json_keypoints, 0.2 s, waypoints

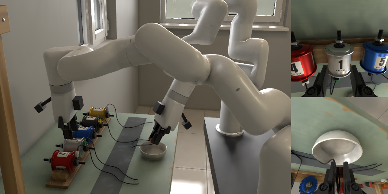R 377 -22 75, 43 20 -88, -41 91 0, 13. L 666 47 126, -6 -10 -99, -7 -99 11, 41. Camera 325 1008 611, 8 -93 -35, -100 -9 0
{"right": {"points": [325.3, -45.7, 180.7, 383.6, -37.4, 74.9, 370.0, -6.9, 75.0]}, "left": {"points": [672.9, 60.0, 244.7, 663.9, 17.4, 128.9, 668.0, 77.4, 122.3]}}

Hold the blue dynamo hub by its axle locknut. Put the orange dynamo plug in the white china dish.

{"right": {"points": [325.5, -46.2, 175.8, 381.2, -31.9, 70.0, 373.1, -13.6, 70.1]}, "left": {"points": [673.3, 59.2, 244.8, 664.3, 17.1, 128.8, 668.4, 77.2, 122.5]}}
